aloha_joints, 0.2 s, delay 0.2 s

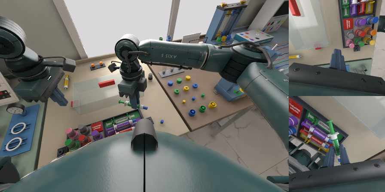R joints 82 8 -85 94 -86 98 16, 359 34 938, -21 -5 -98, 92 -35 -18, 15. L joints 108 72 -101 132 99 -91 -31, 326 269 998, -1 0 -100, -100 1 1, 0. Torso joints 391. Base. Head 0 52. Camera 104 0 1312, 62 0 -79, 0 -100 0
[1.890, 1.259, -1.768, 2.307, 1.727, -1.591, -0.544, 0.00, 1.426, 0.140, -1.489, 1.633, -1.499, 1.705, 0.285, 0.14, 0.391, 0.000, 0.000, 0.000, 0.000, 0.907]

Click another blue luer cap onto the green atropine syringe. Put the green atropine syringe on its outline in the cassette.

[1.890, 1.259, -1.768, 2.307, 1.726, -1.591, -0.544, 0.00, 1.430, 0.033, -1.598, 1.749, -1.743, 1.585, -0.095, 0.00, 0.391, 0.000, 0.000, 0.000, 0.000, 0.905]
